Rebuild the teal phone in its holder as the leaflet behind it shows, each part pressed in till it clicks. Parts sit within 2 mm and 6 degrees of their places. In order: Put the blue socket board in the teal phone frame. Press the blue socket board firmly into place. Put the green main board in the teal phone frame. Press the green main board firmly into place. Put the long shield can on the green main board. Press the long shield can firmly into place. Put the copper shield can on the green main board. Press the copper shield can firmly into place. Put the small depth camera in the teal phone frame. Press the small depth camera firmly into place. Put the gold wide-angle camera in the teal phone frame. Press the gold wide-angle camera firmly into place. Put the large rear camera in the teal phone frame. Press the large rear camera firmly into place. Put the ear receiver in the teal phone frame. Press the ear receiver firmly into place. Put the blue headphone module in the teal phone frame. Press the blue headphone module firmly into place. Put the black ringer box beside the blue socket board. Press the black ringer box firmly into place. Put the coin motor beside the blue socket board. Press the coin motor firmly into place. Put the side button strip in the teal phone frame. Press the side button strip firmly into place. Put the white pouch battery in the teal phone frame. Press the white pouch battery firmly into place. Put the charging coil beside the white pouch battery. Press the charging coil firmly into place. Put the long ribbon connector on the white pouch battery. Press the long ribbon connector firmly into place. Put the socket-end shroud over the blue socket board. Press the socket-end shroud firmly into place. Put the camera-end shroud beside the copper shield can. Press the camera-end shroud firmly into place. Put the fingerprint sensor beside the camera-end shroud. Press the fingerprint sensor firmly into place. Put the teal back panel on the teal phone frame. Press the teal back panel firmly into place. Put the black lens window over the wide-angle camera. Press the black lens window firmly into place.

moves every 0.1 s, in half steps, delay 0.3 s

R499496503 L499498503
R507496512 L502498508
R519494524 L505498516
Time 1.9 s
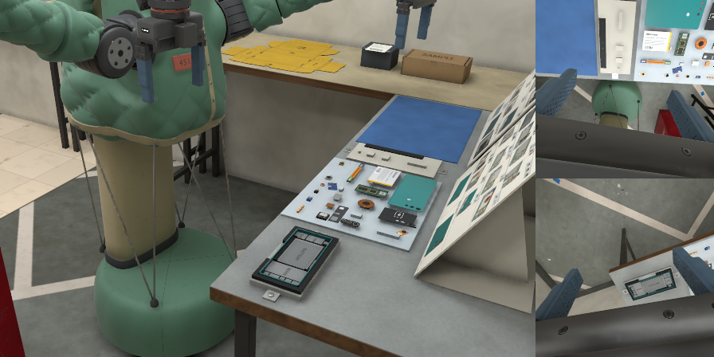C528 R460580482500600500560500580110e334529490 L582573558500600500440500420110e597537683

R536490546500498500500 L514496531
R555488565500496500500 L522496545
R568486581500494500500 L529498562
R578486589500492500500 L536498574e505516560
R581484594499490498500 L541498585e502516571
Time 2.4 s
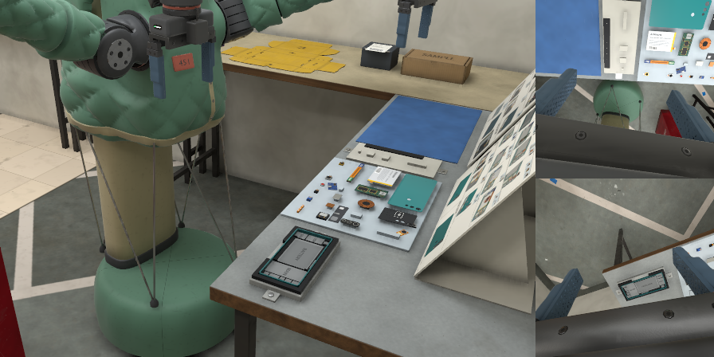C528 R466579488500600500559500580110e338523491 L584573562500600500440500420110e598538686

R581484594499490498500 L544496590e501520576
R581484594502490499500 L546496594e500526579
R582486593502490499500e612452506 L546496594e497526578
R581486591501490497500e614482484 L544498590e497526574
R581486591500492500500e619494477 L541498585e494526569
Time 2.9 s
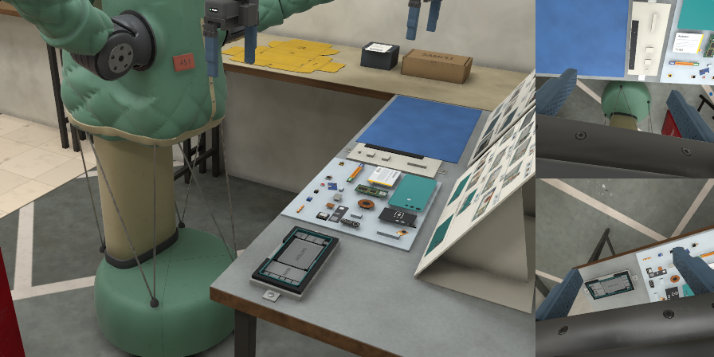C528 R487576511500600499553501585110e360503496 L594573583500600500440500420110e598542704

R572486583502494499500e612500481 L533498571e493522555
R563488572502494499500e601512478 L528496560
R548488558e586522473 L520496546
R534492543e571526475 L510496529
R522494526e552520481 L504496514
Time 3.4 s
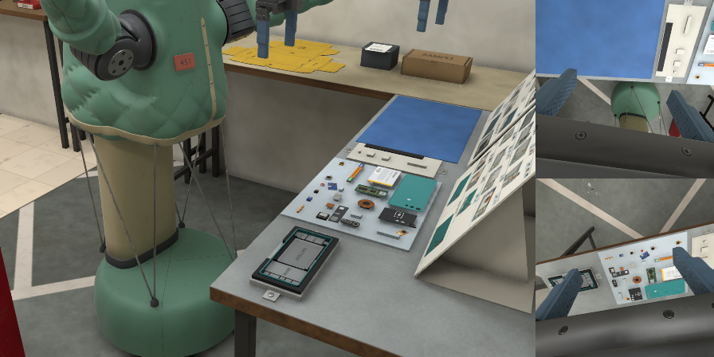C528 R508573535499600500546501589110e387496496 L606574604500600500440500420110e596548725

Re529512490
hold
hold
hold
hold
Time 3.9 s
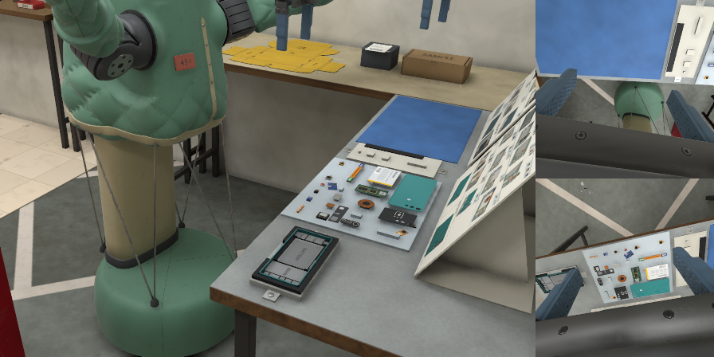C528 R515572543500600500546500589110e401499491 L608574610500600500440500420110e595550731

hold
R495496499 L495494499
hold
hold
hold
hold
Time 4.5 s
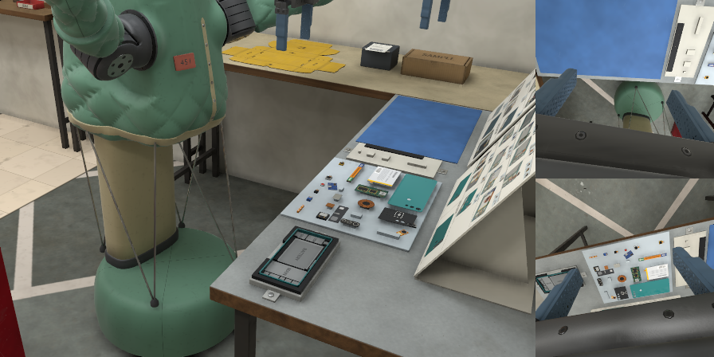C528 R515572543500600500546500589110e401499491 L608573610500600500440500420110e595550731

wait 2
R494496497
R493496495499502498500
R492496491
R491494489497502499500
R490492487
R488492484497502499500e495496503
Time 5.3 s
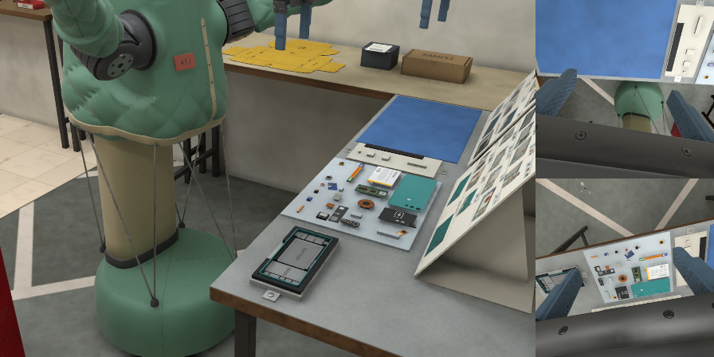C528 R515572542500600500546500589110e400500491 L608573610500600500440500420110e595550731

R486492480497504499500e491494505
R485490479497504499500e490496503
R484488477497504499500e487500501
R482488473497506499500e483498503
R478488471497506499500e480498502
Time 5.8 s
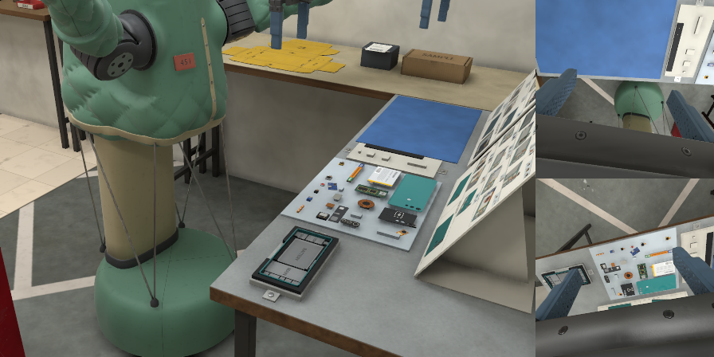C528 R512570538500600498548502588110e396499492 L608573610500600500440500420110e595550731

R477488469496506498500e479498503
R475488466496506498500e474498504
R473486465496506498500e474498506
R470484464496506498500e473500505
R469484463496508498500e471500506
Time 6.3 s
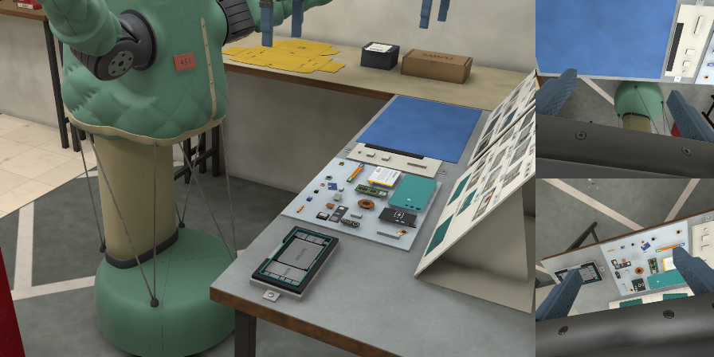C528 R508568531501600495552503585110e388498493 L608573610500600500440500420110e595550731

R467484459497508499500e469500507
R465484460497508499500e467500508
R462484460496508498500e465502507
R460486459496508498500e463502508
R457486458496508498500e461504509
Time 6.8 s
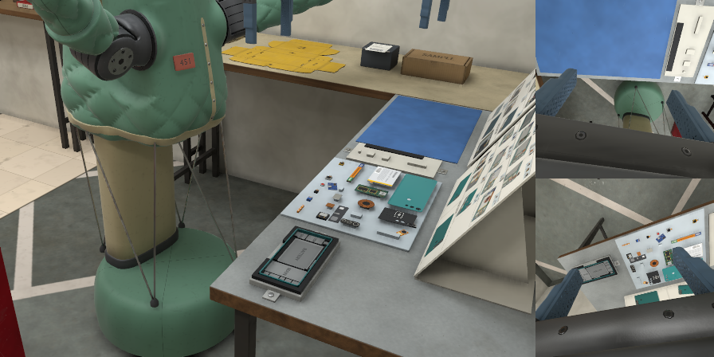C528 R501565521503600492558505582110e377498495 L608573610500600500440500420110e595550731

R455486459496508498500e460506507
R454486457496510498500e458508508
R452486458499510498500e458510508
R450488458499510498500e457512509
R448490459498508497500e457512509
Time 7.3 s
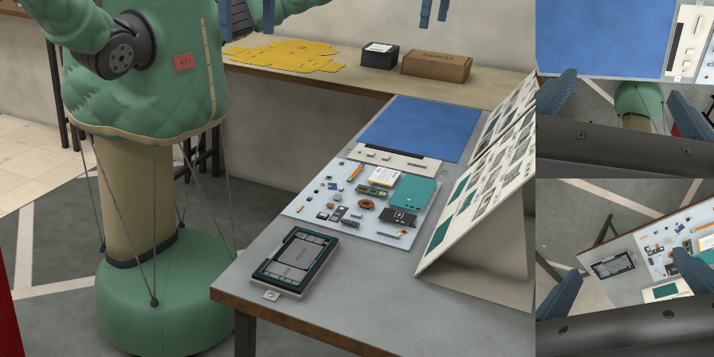C528 R491561510504599489564506577110e363499498 L608573610500600500440500420110e595550731

R447492461498508497500e456516507
R447492461499510498500e456518507
R445494462501510497500e458520508
R445496462501508497500e456522507
R445500465501508497500e455524506
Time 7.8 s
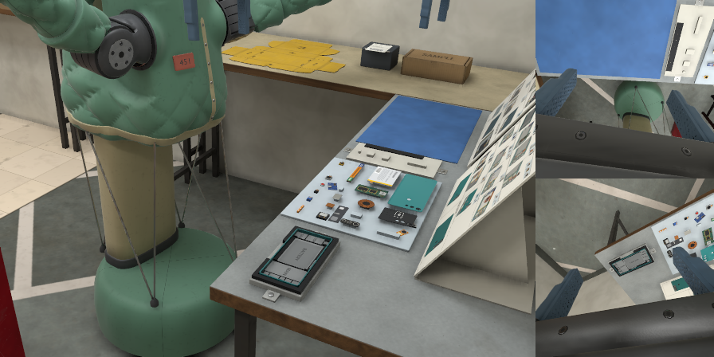C528 R478559499506599488570504571110e348504501 L608573610500600500440500420110e595550731

R446502467501508497500e459526505
R446504467501506497500e459528505
R448506470502506496500e461530504
R447510473502506496500e460534503
R450512474502506496500e464536502
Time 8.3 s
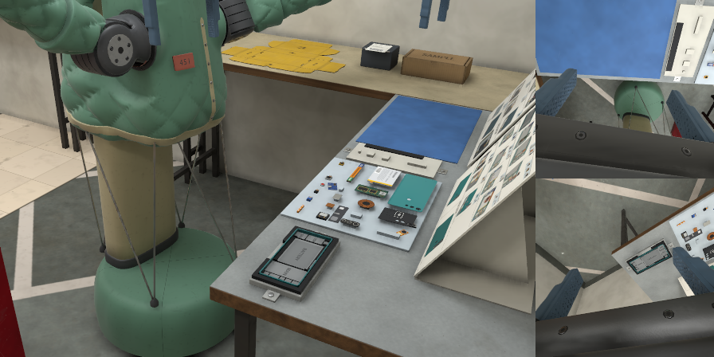C528 R464559489508599489576501565110e333512503 L608573610500600500440500420110e595550731

R451514476502506496500e466538501
R455516478505504497500e469538499
R458518480505502497500e472540496
R459522482505502497500e474544495
R463524485505502497500e475546494
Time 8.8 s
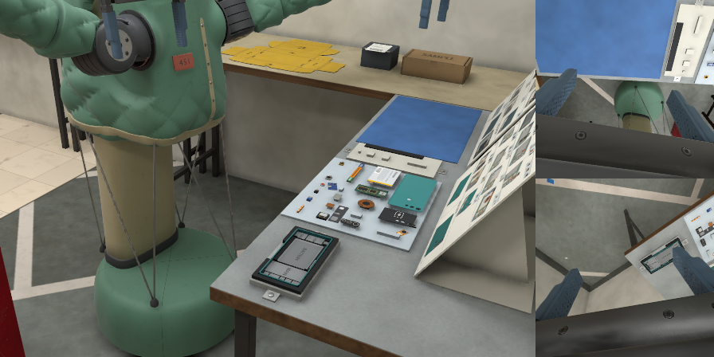C528 R451563481512599491579496561110e320524505 L608573610500600500440500420110e595550731

R466524485505502497500
R471526487505500497500
R475528489505500497500e486548488
R477530493505498497500e488554484
R483530494505498497500e492554482
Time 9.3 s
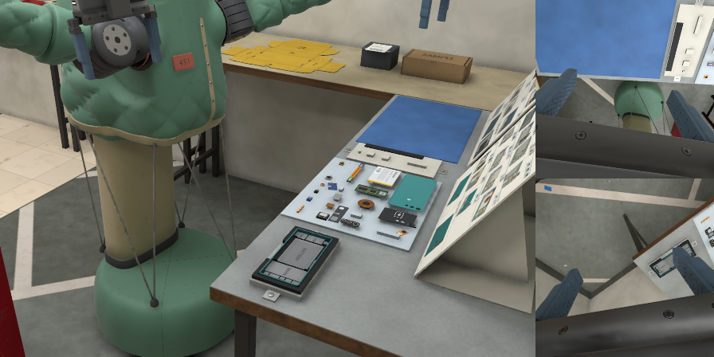C528 R441569476515599496580490560110e311538504 L608573610500600500440500420110e595550731

R486530496505498497500e497556479
R491530496503496498500e500556477
R495530499503494498500e505556474
R498530501505494497500e509558472
R502530503505494497500e511560471
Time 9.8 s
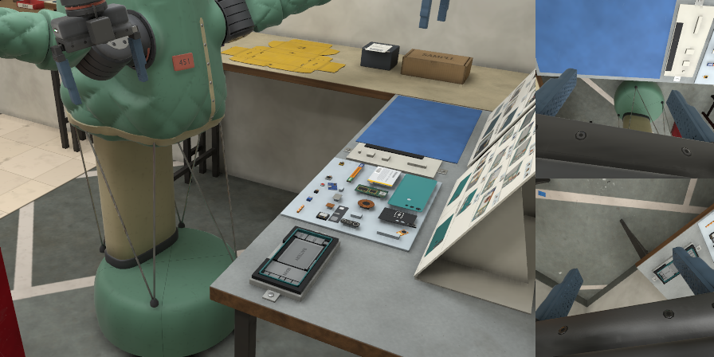C528 R435578473519598502578484560110e306551502 L608573610500600500440500420110e595550731

R505528504504492500500e516558468
R510528506504492500500e521558465
R513526506503492498500e525552467
R516526507502490499500e525550467
R517524509502490499500e529548467
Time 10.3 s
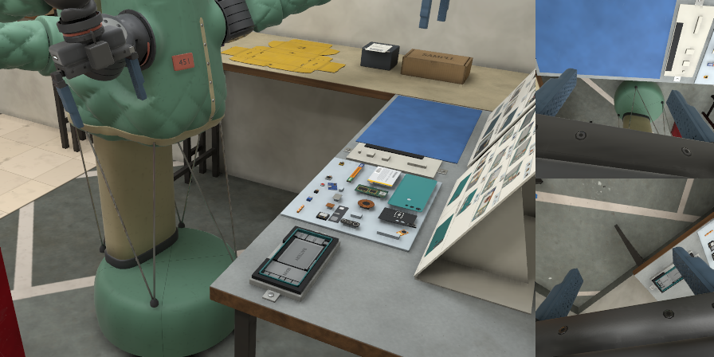C528 R435587472520598507574480564110e305565498 L608573610500600500440500420110e595550731

R520522511503490501500e533542465
R520518511503490501500e535538465
R523518512500490500500e532538467
R523516512500490500500e535536468
R526514513500488500500e536530467
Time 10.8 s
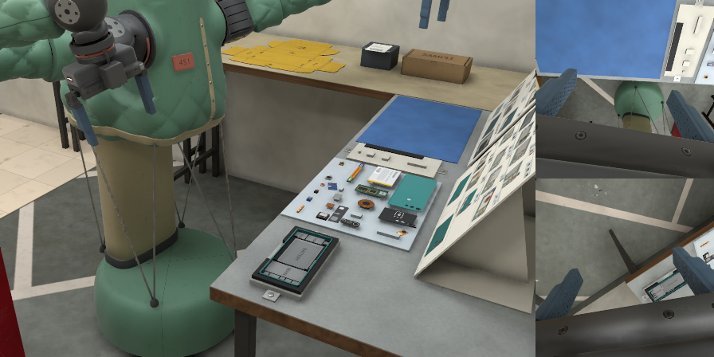C528 R440594473520597512569477569110e310576492 L608573610500600500440500420110e595550731

R527512514500488500500e539524468
R527510514498488501500e538518471
R525510515499490503500e538516471
R525508515499490503500
R525506515497488502500
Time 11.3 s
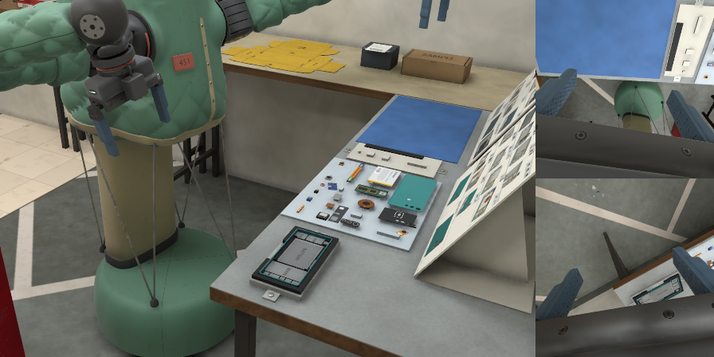C528 R447599476519597514561477576110e317583485 L608573610500600500440500420110e595550731

R525504515497488502500
R524502514497490502500e539506475 Le502502492
R524502514497490502500
R525500515495488503500
R528500516495488503500
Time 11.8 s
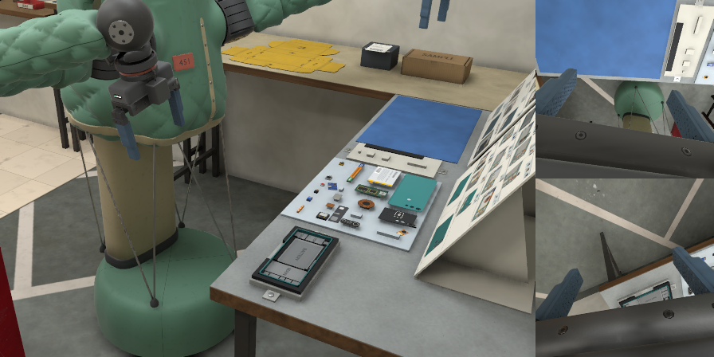C528 R453602479515598514553480582110e325586479 L608573610500600500440500420110e595550731

R525500515496490505500e540494477 Le504504491
R520500514498492504500e536490481
R520496514495490503500e538486482
R520496514495490503500e536490481
R517496513495492503500e532492483
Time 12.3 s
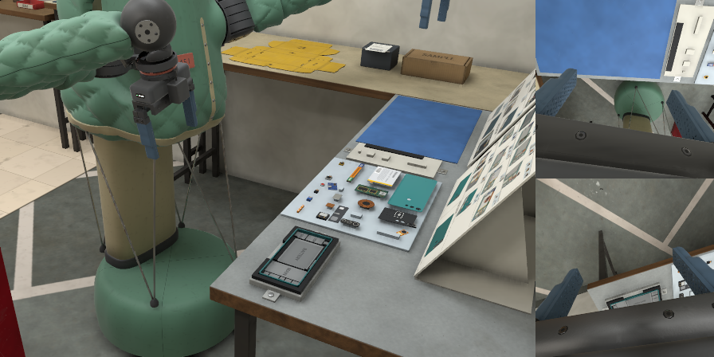C528 R460603482511599513546484587110e333587474 L608573610500600500440500420110e595550731

R516494511495494503500e533488485
R513494511495494503500e531488486
R513494511495492503500e531488486
R512496509495494503500e528486488
R511496510495494503500
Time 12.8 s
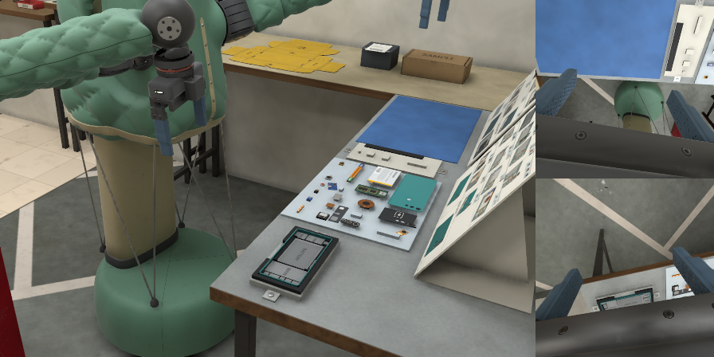C528 R465603485507599509540489591110e340583471 L608573610500600500440500420110e595550731

R510494508497494502500
R510494508497494502500
R509494507497496502500e521484492
R507494508497496502500
R506492506497496502500
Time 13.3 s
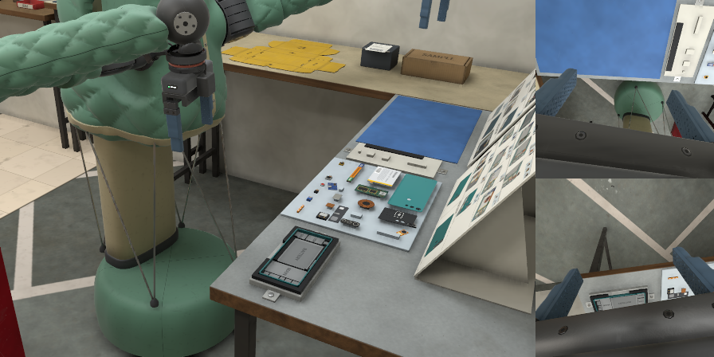C528 R468602487504600505535494594110e345581469 L608573610500600500440500420110e595550731

R506494506498498504500
R505496504497498502500
R503496505497498502500e518490494
R501494506497498502500e516486495
R503494505498498501500e511488496
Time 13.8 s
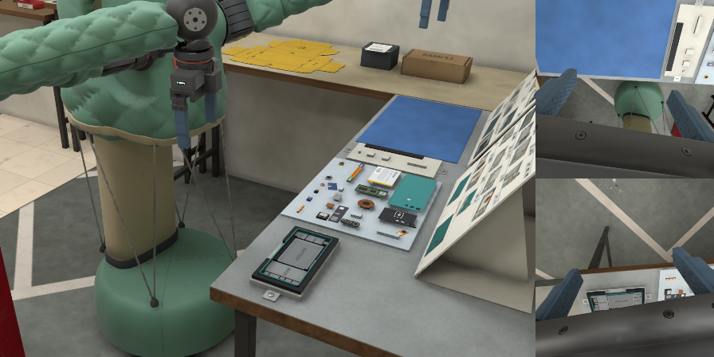C528 R470601488502600503531497595110e349578467 L608573610500600500440500420110e595550731

R502496503498498501500
hold
hold
R499496503
hold
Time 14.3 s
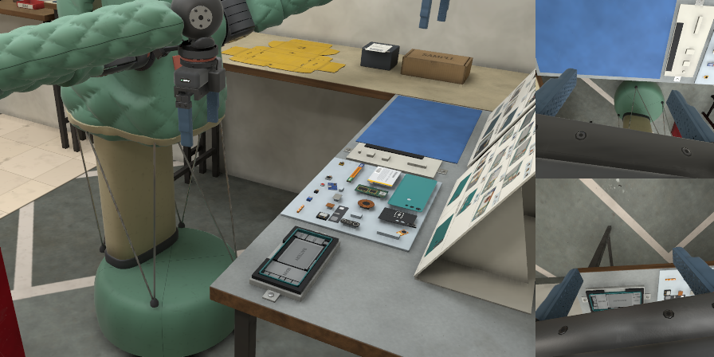C528 R471601488500600500530500595110e350576467 L608573610500600500440500420110e595550731

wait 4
R501496506
hold
hold
hold
R516498511500498500460
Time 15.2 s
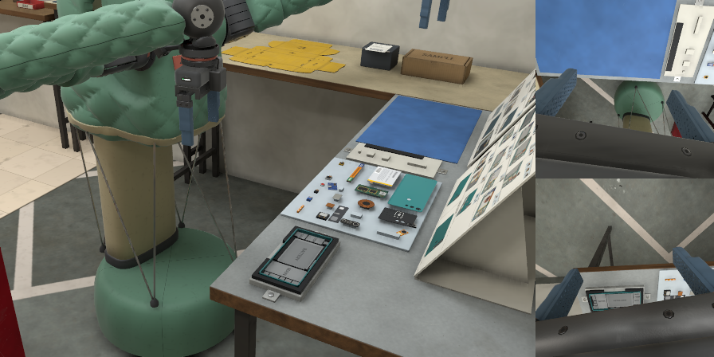C528 R471601489500600500530500596110e351576467 L608573610500600500440500420110e595550731

R535498521500496500460
R562500535500492500460
R585504545500490500460e600470474
R600508555500490500460e619466474
R603512558499490498460e627472479
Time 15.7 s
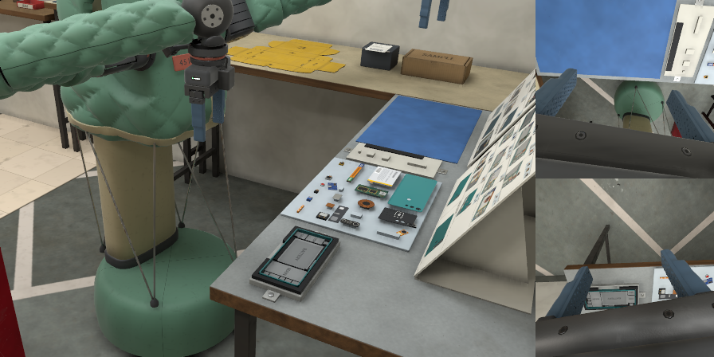C528 R476601491500600500528500596074e355574465 L608573610500600500440500420110e595550731

R606520558499490498460e634480484
R606526558500490500471e635484488
R603534558500490500500
R599540553499490498500
R595552551499490498500
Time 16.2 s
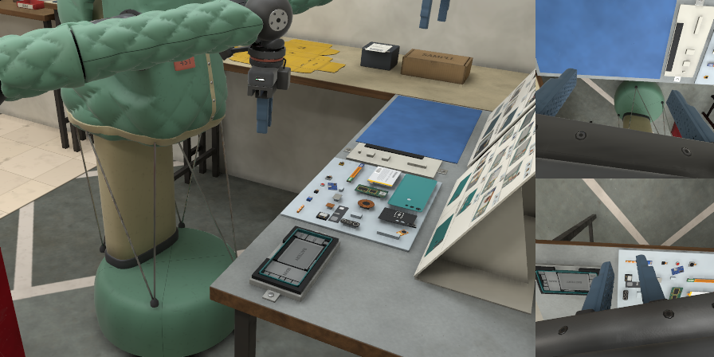C528 R504606505500600500518500598019e384567460 L608573610500600500440500420110e595550731

R591564549501492497500e615520507
R579576544501492497500e604524511
R569584538499492498500e588534508
R548584527e570540508
R531572517e547538505
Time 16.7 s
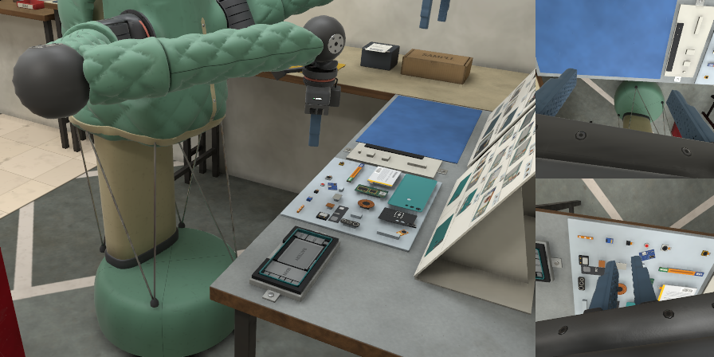C528 R530620519500600500510500599018e415567460 L608573610500600500440500420110e595550731

R516558507e530530503
R507542505
R502522503
R498506501502498499500
hold
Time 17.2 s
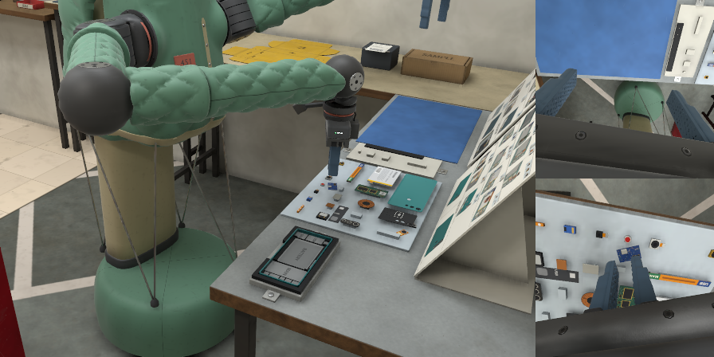C528 R540639524500600499507501600018e431575461 L608573610500600500440500420110e595550732

R497496499500500500500
R497498499
R498510497
R497520495
R495522496
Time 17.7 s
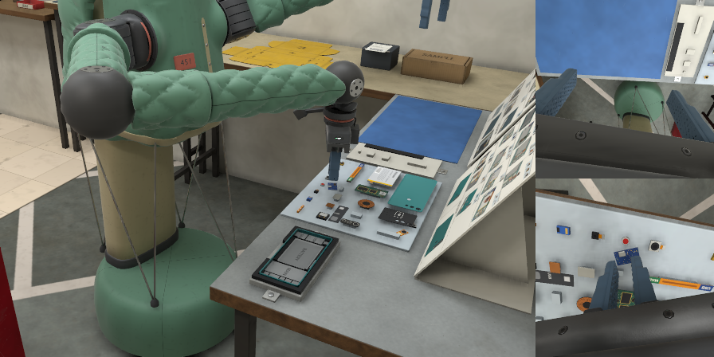C528 R541641525500600500507500600018e432576461 L608573610500600500440500420110e595550732

R497518499
R498514501499502498500
R498508501
R497502499
hold
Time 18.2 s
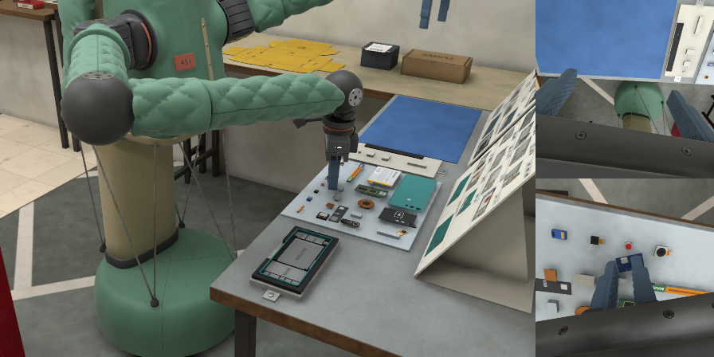C528 R540646524500600500507500600018e431579461 L608573610500600500440500420110e595550732

R497498499500500500497
hold
R497498499500500500497
hold
R498498501502500499497
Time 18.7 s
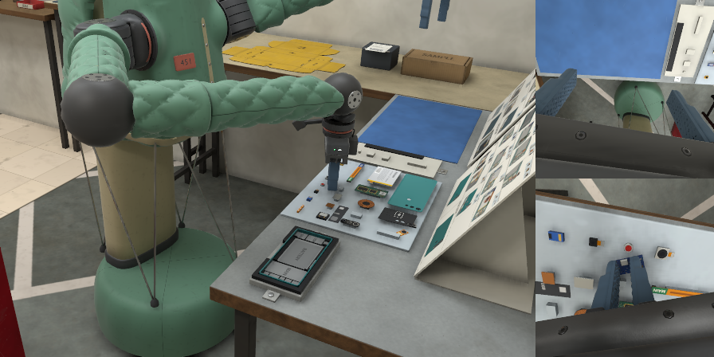C528 R540647524500600499508501600015e431580461 L608573610500600500440500420110e595550732

hold
R497496499
R497492499
R497488499
R498480501
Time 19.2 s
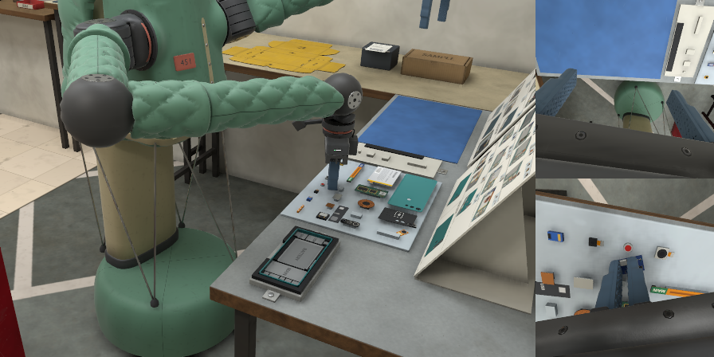C528 R540647524500600500508500600009e431580461 L608573610500600500440500420110e595550732

R498474501
R497474499
R497478499
hold
hold
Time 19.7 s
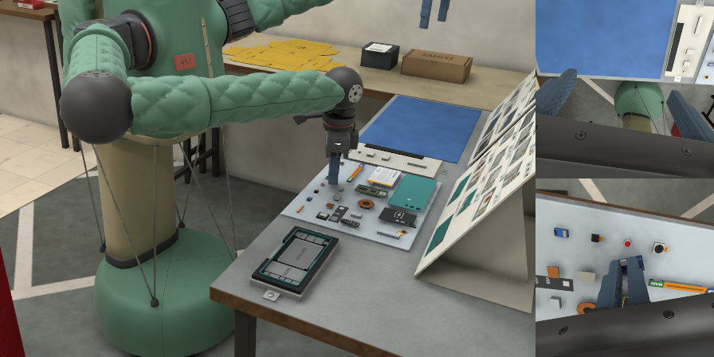C528 R540643524500600500508500600009e431578461 L608573610500600500440500420110e595550732

hold
hold
hold
R496496498
hold
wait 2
